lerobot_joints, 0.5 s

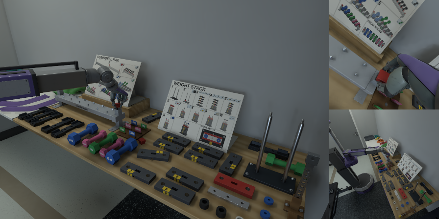R joints 26 89 178 15 -60 -25, 736 -274 136, -8 5 -100, 99 -8 -9, 21, tips 16 29 122, 24 65 123, 7 64 122, -8 28 67, -17 31 59. Torso joints 621. Base. Camera -146 -1029 630, 81 42 -41, 47 -88 2
{"j1.pos": 26.1, "j2.pos": 88.6, "j3.pos": 178.0, "j4.pos": 15.0, "j5.pos": -59.8, "j6.pos": -24.9, "grip.pos": 22, "thumb_x.pos": 15.8, "thumb_y.pos": 28.7, "thumb_z.pos": 121.6, "index_x.pos": 24.2, "index_y.pos": 65.0, "index_z.pos": 122.9, "middle_x.pos": 6.6, "middle_y.pos": 64.2, "middle_z.pos": 122.0, "ring_x.pos": -7.9, "ring_y.pos": 28.5, "ring_z.pos": 67.1, "little_x.pos": -16.7, "little_y.pos": 31.2, "little_z.pos": 58.7, "t1.pos": 621.3, "forward.pos": 0.0, "left.pos": 0.0, "turn_left.pos": 0.0}

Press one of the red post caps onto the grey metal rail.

{"j1.pos": 26.2, "j2.pos": 86.7, "j3.pos": 177.7, "j4.pos": 15.8, "j5.pos": -57.6, "j6.pos": -25.6, "grip.pos": 6, "thumb_x.pos": 16.8, "thumb_y.pos": 35.4, "thumb_z.pos": 120.1, "index_x.pos": 22.9, "index_y.pos": 61.3, "index_z.pos": 122.3, "middle_x.pos": 5.8, "middle_y.pos": 63.6, "middle_z.pos": 122.5, "ring_x.pos": -7.8, "ring_y.pos": 29.2, "ring_z.pos": 65.0, "little_x.pos": -16.1, "little_y.pos": 31.1, "little_z.pos": 59.5, "t1.pos": 621.1, "forward.pos": 0.0, "left.pos": 0.1, "turn_left.pos": 0.0}
